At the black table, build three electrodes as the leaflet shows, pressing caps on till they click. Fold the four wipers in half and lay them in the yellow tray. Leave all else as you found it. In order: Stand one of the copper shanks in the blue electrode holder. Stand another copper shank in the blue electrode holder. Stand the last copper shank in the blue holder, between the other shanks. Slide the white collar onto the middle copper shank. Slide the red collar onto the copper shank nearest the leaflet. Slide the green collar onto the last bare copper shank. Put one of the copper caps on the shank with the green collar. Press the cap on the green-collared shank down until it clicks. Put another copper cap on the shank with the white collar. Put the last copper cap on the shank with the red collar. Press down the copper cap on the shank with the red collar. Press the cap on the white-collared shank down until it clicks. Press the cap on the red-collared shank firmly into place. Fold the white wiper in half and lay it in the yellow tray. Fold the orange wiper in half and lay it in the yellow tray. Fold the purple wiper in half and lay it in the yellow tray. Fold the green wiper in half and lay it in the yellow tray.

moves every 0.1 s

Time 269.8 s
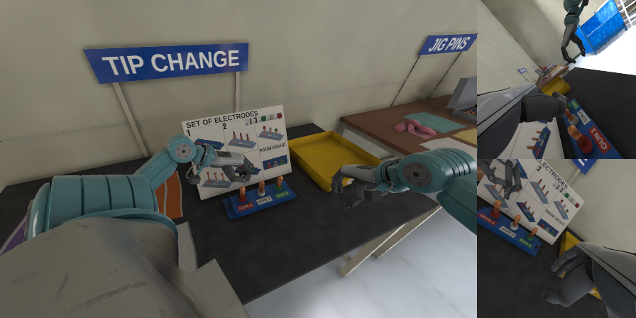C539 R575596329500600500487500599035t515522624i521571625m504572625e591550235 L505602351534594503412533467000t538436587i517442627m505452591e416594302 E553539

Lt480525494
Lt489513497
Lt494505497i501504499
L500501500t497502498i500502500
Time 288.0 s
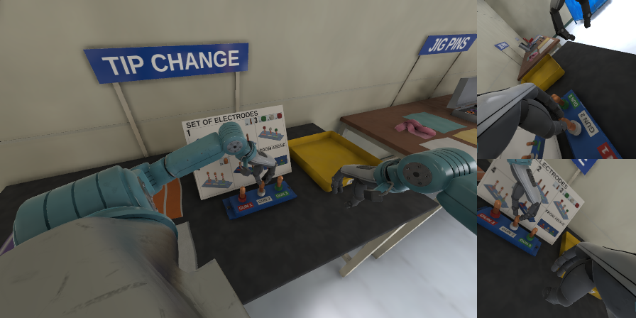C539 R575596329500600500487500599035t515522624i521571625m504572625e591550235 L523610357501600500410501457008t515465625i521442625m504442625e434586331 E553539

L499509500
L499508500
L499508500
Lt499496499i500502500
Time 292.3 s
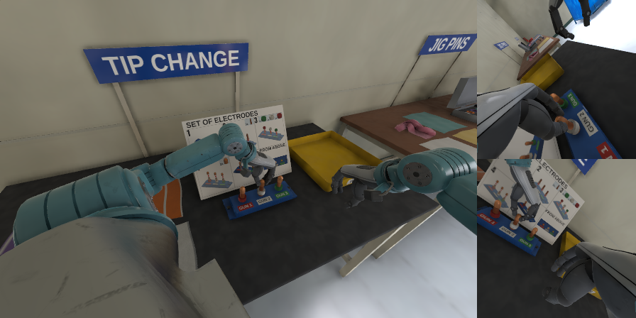C539 R575596329500600500487500599035t515522624i521571625m504572625e591550235 L523610357500600500410500457011t515467625i521441626m504441626e434586331 E553539

Lt501490497i499506498m501504498
L500500500
L500502500t501488497i499507498m500505498
L500503500i500508497
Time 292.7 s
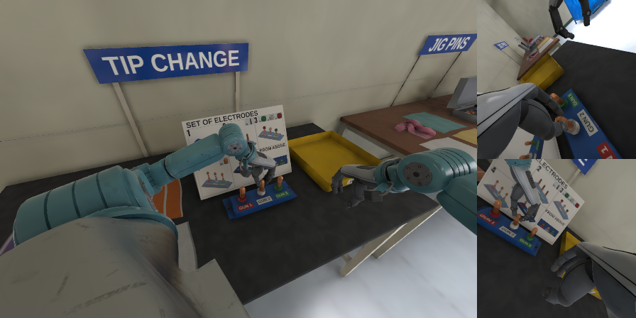C539 R575596329500600500487500599035t515522624i521571625m504572625e591550235 L523611357500600500410500457011t515467625i521440626m504441626e434586331 E553539

L500503500t501487496
L500502500t500488496
Lt500489497i499506498
Lt500490497
Lt501488497i499507498
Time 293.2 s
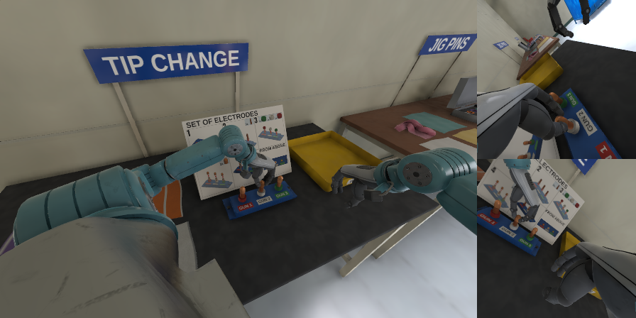C539 R575596329500600500487500599035t515522624i521571625m504572625e591550235 L523612357500600500410500457011t515467625i522440626m504441626e434586331 E553539

hold
L500501500t500493498i499504499m500503499
Lt500499500i500501500m500501500
Lt500501500i500499500m500499500
Lt500502500i500498500m500498500
Lt500502500m500497500
Lt500503500i500497500m500497500
Lt500507499i500493499m500492499
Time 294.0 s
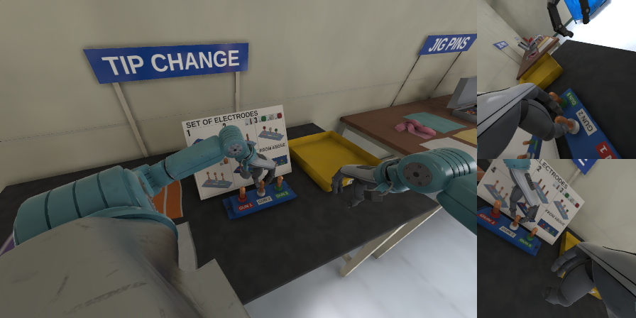C539 R575596329500600500487500599035t515522624i521571625m504572625e591550235 L523612357500600500410500457017t515470625i521438626m504438626e434586331 E553539

Lt500509499i500490499m500490499
Lt500507500i500493500
hold
Lt500501500
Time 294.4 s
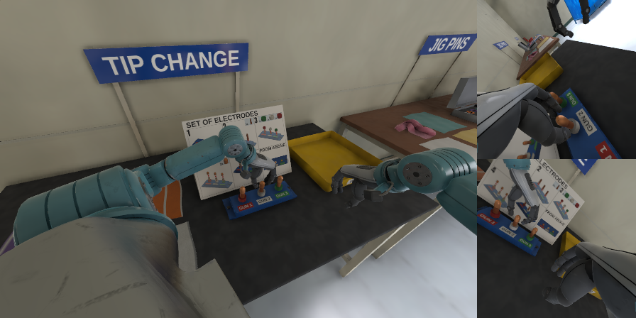C539 R575596329500600500487500599035t515522624i521571625m504572625e591550235 L523612357500600500410500457035t515478625i522429626m504428625e434586331 E553539

hold
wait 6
L500498500
L500495500
L500491500
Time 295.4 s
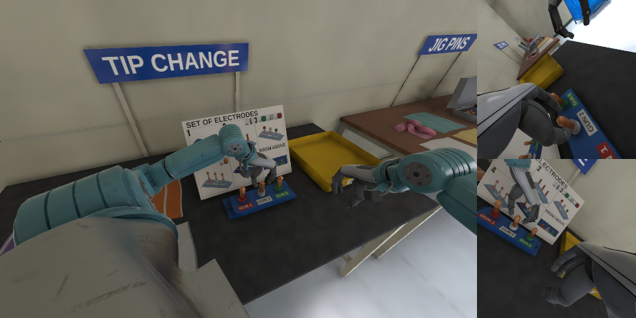C539 R575596329500600500487500599035t515522624i521571625m504572625e591550235 L523611357501600500410501457035t515478624i522429626m504428625e434586331 E553539

L500488500
L499487500
L500487500
L500489500
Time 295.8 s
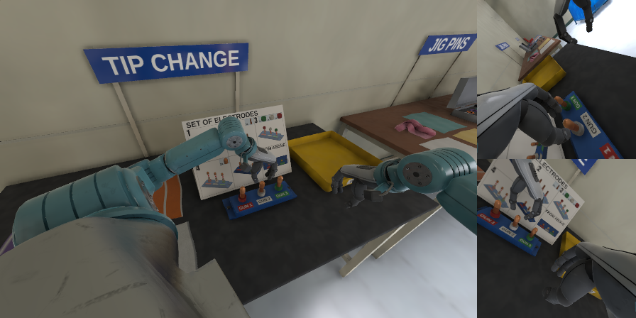C539 R575596329500600500487500599035t515522624i521571625m504572625e591550235 L523605357500600500410500457035t515478624i522429626m504428625e435584333 E553539

hold
hold
hold
L497498499
L494497497
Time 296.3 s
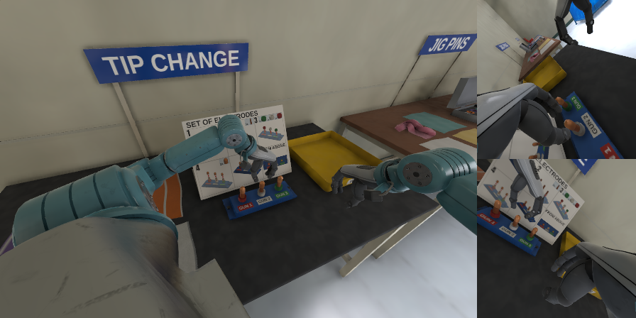C539 R575596329500600500487500599035t515522624i521571625m504572625e591550235 L522604357500600500410500457035t515478624i522429626m504428625e435583333 E553539

L490497496
L487497495
L484498494
L481500493
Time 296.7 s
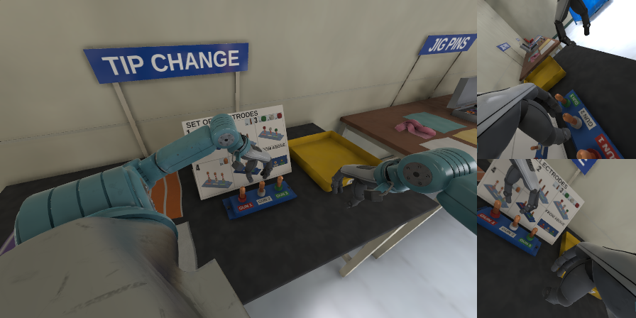C539 R575596329500600500487500599035t515522624i521571625m504572625e591550235 L517603355501600500410501457035t515478624i522429626m504428625e429582331 E553539

L479501492500500501500
L478501491
L479503492
L482506493
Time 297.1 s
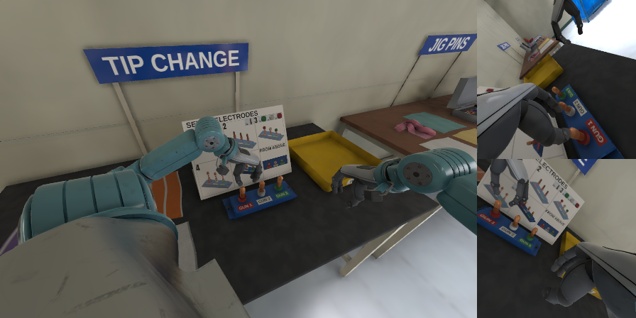C539 R575596329500600500487500599035t515522624i521571625m504572625e591550235 L508603351500600500410500457035t515478624i522429626m504428625e422584324 E553539

L489511496
L496515499
L500516500
L500514500
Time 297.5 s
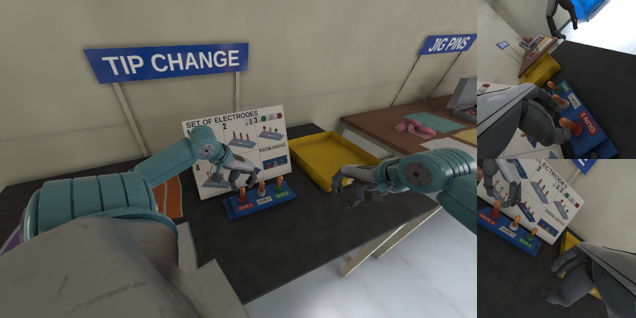C539 R575596329500600500487500599035t515522624i521571625m504572625e591550235 L505609350500600500410500457035t515478624i522429626m504428625e420587319 E553539

L500510500
L500507500
hold
L500501500
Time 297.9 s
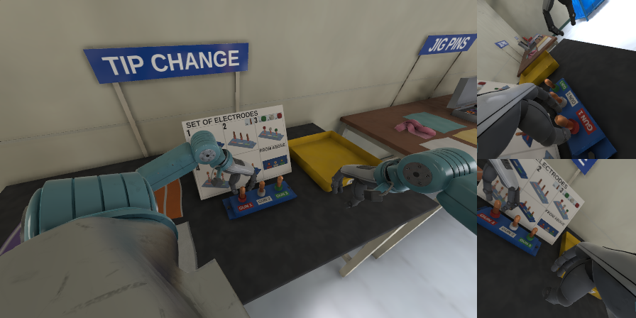C539 R575596329500600500487500599035t515522624i521571625m504572625e591550235 L505612350500600500410500457035t515478624i522429626m504428625e420588317 E553539

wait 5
L500500499t500494500i500506500m501506500
Lt500488500i500512500m501511500
Lt500488500i500512500m500512500
Lt500495500i500507500m500505500
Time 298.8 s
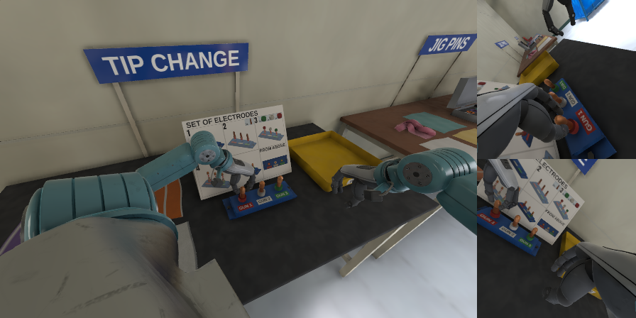C539 R575596329500600500487500599035t515522624i521571625m504572625e591550235 L505612350500600500410500457016t515469625i522438626m504437625e420588317 E553539

L501500500t500499500i500504500m500505500
Lt500496498i499504498m500501499
L500500500t501490497i499507497m500502499
Lt502486495i499509496m500502498
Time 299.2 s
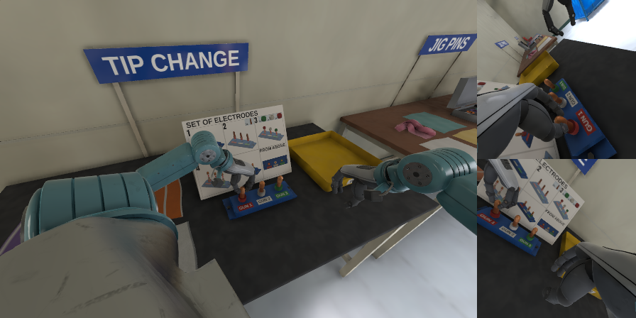C539 R575596329500600500487500599035t515522624i521571625m504572625e591550235 L505612350500600500410500457013t515468624i521441625m504440625e420588317 E553539

hold
Lt502487496i499510497m500504498
hold
hold
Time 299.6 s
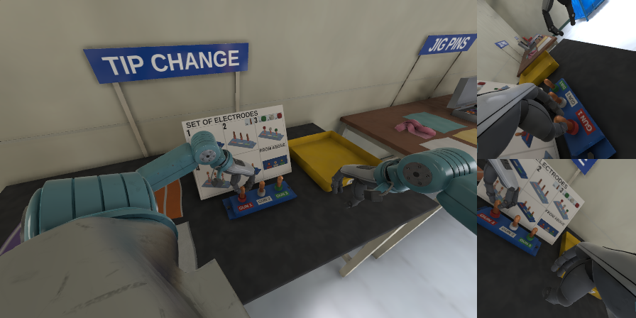C539 R575596329500600500487500599035t515522624i521571625m504572625e591550235 L505612350500600500410500457011t515467624i521441625m504440625e420588317 E553539

Lt501487496
L500499500t501486496i500511496
L500498500
L500497500
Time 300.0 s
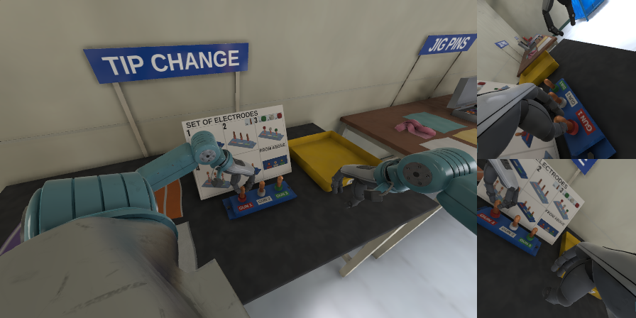C539 R575596329500600500487500599035t515522624i521571625m504572625e591550235 L505612350500600500410500457011t515466624i522441625m504440625e420588317 E553539

L500496500
L500496500
L500497500
hold
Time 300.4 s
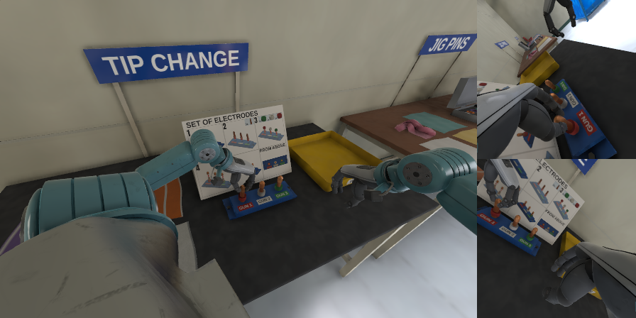C539 R575596329500600500487500599035t515522624i521571625m504572625e591550235 L505611350500600500410500457011t514466624i522442625m504440625e420588318 E553539

L500499500
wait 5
L500499500501500499500
hold
hold
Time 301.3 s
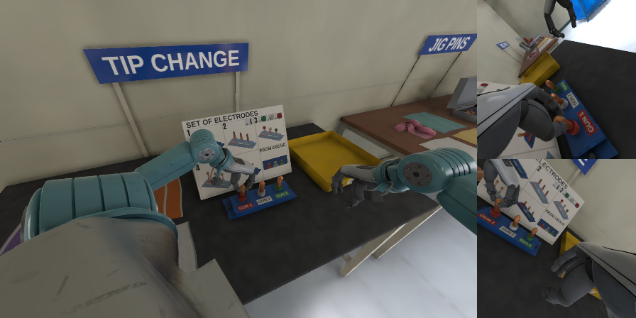C539 R575596329500600500487500599035t515522624i521571625m504572625e591550235 L505611350501600501410501457011t514466624i522442625m504440625e420588317 E553539

L500500500501500499500
hold
Lt503486496
L500499500501500499500
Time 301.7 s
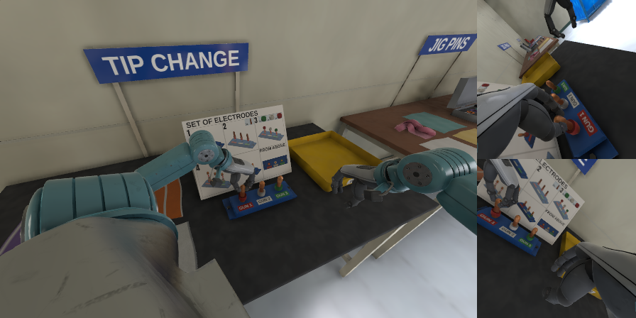C539 R575596329500600500487500599035t515522624i521571625m504572625e591550235 L505611350502600502410502457010t515466624i522442625m504440625e419588316 E553539

hold
L500500499501500499500
hold
hold
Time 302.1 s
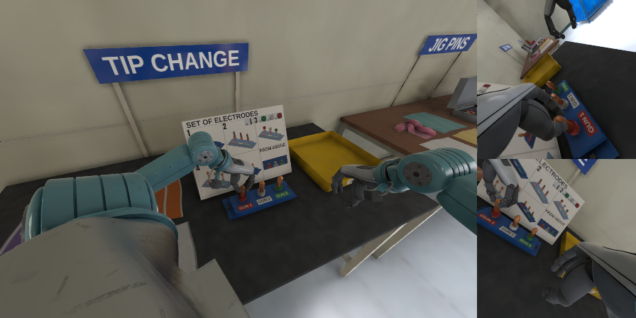C539 R575596329500600500487500599035t515522624i521571625m504572625e591550235 L505611350503600503410504457010t515466624i522442625m504440625e419589315 E553539

L500499500501500499500
hold
hold
hold
hold
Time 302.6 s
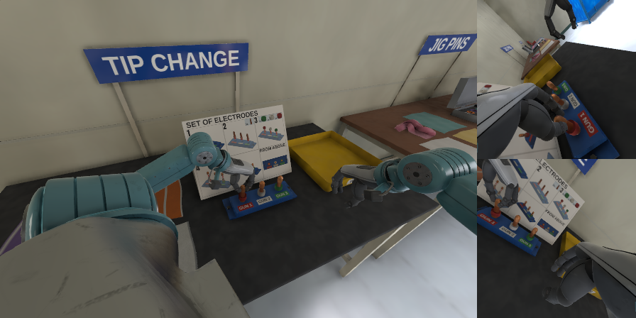C539 R575596329500600500487500599035t515522624i521571625m504572625e591550235 L505611350504600504410505457010t515466624i522442625m504440625e419589315 E553539

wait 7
L500500501499500501500
hold
L501499500498500501500
hold
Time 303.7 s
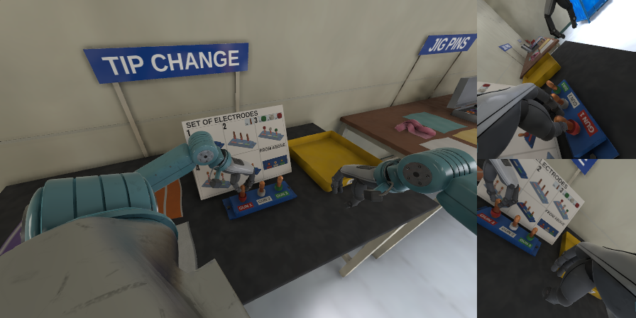C539 R575596329500600500487500599035t515522624i521571625m504572625e591550235 L505611350502600502410503457010t515466624i522442625m504440625e419589316 E553539

L500499500499500500500
L500500500499500499500
hold
L500499501
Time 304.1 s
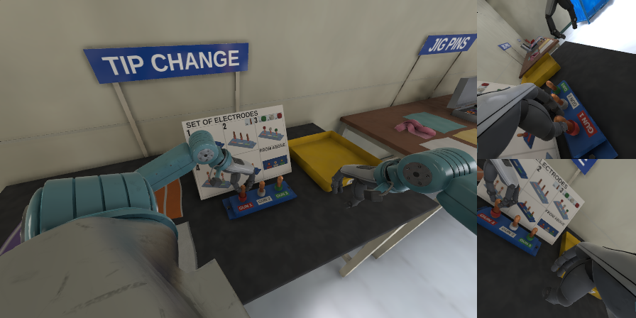C539 R575596329500600500487500599035t515522624i521571625m504572625e591550235 L506611350503600501410503457010t515466624i522442625m504440625e419589316 E553539

Le502502500
hold
hold
hold
hold
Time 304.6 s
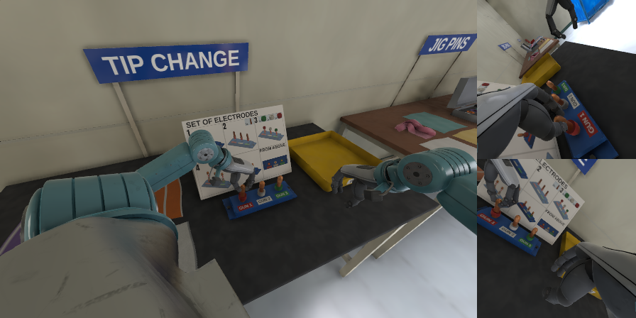C539 R575596329500600500487500599035t515522624i521571625m504572625e591550235 L506611350503600501410503457010t515466624i522442625m504440625e420589316 E553539

hold
L500501500t503484494i498512495
L500503500
L499504499m501505498
L499503499500500499500
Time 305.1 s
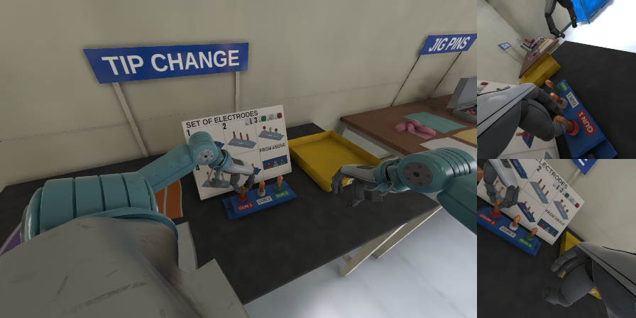C539 R575596329500600500487500599035t515522624i521571625m504572625e591550234 L505612350503600500410503457010t515466624i521441625m504440625e419589315 E553539

L498501499501500498500
L497500499501500497500
L497500498502500496500
L497500498502500496500
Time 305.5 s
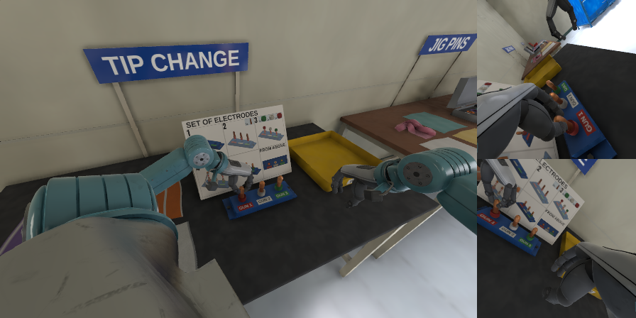C539 R575596329500600500487500599035t515522624i521571625m504572625e591550235 L504612350508600503410508457010t515466624i521441625m504440625e418591311 E553539

L496500498502500497500
L497500498501500498500
L498500499
hold
L499500499500500500500
hold
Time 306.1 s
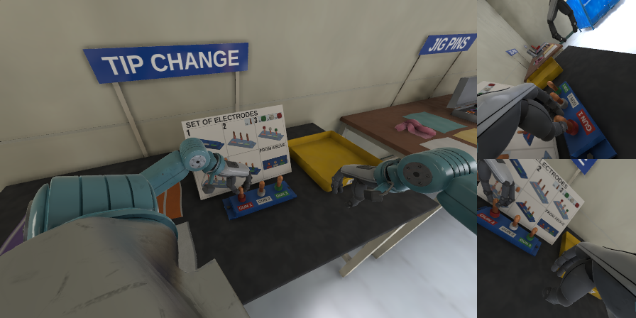C539 R575596329500600500487500599035t515522624i521571625m504572625e591550234 L504612349511599504410512457010t516466624i521441625m504440625e417592307 E553539

hold
L499499500t501485495i499513495
L499498499
L498498499
L498497499
L499496499
L499496499
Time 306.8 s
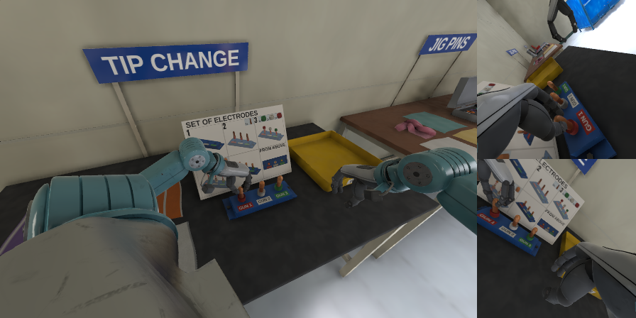C539 R575596329500600500487500599035t515522624i521571625m504572625e591550234 L503612349511599504410511457010t515465624i521441625m504439625e416592307 E553539

hold
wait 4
L499495500
L499494500
hold
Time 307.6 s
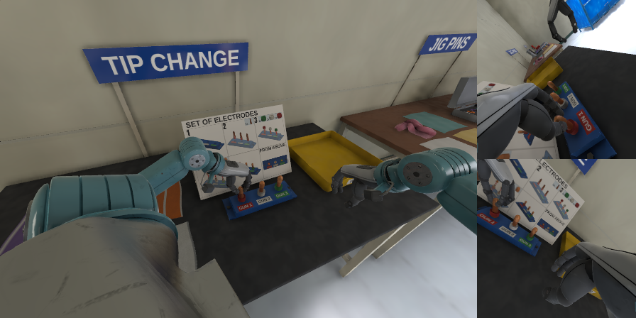C539 R575596329500600500487500599035t515522624i521571625m504572625e591550234 L503612349510599504410511457010t515465624i521440625m504439625e416592307 E553539

L499494499
L499494499
hold
hold
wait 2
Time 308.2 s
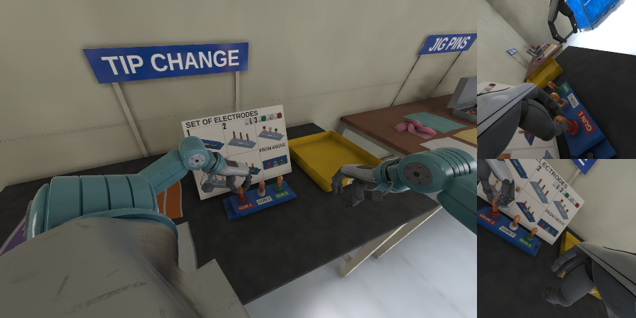C539 R575596329500600500487500599035t515522624i521571625m504572625e591550234 L503611349510599504410511457010t515465624i521440625m504439625e416592307 E553539

L498496499500500499500t502481493i499517494m500508497
Lt502480492i499518493m500509496
L497496499
hold
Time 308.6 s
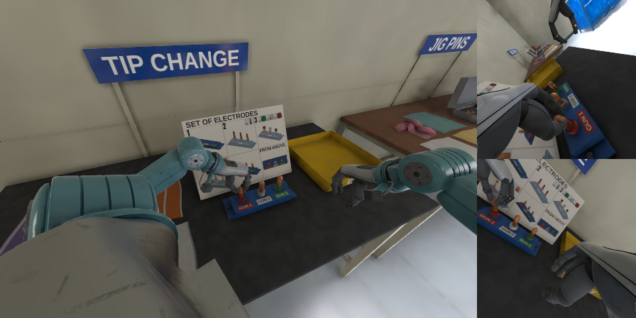C539 R575596329500600500487500599035t515522624i521571625m504572625e591550234 L503611349511599504410512457009t516464623i523441626m504439626e416592307 E553539

L498495498
L498494498
L497494499t502481493i497518493m501512495
L498493499
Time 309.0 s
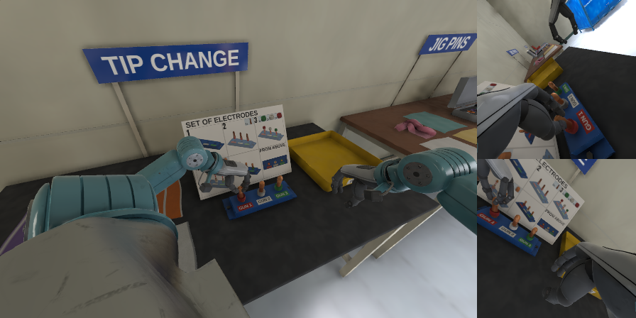C539 R575596329500600500487500599035t515522624i521571625m504572625e591550234 L502611348511599503410512457008t515463623i524443626m503437626e416592306 E553539

L498494499501500500500m501514494
Lt501483494
Lt500489496i497510496m502512495
Lt499494498i498503499m502511495
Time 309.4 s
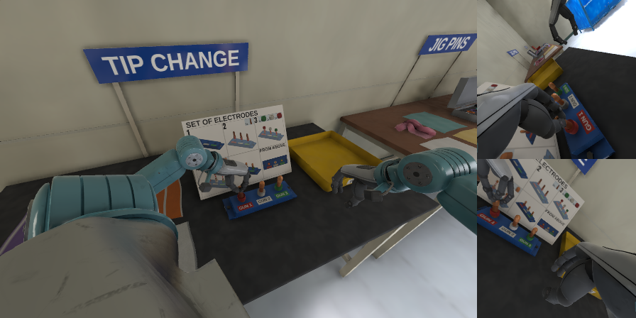C539 R575596329500600500487500599035t515522624i521571625m504572625e591550234 L502610348511599504410512457002t516460623i522450623m503436627e416592307 E553539

Lt499498500i498500500m502510496
Lt499500500i499498500m501510496
Lt499502500i499496501m501509496
Lt500502500i500495501
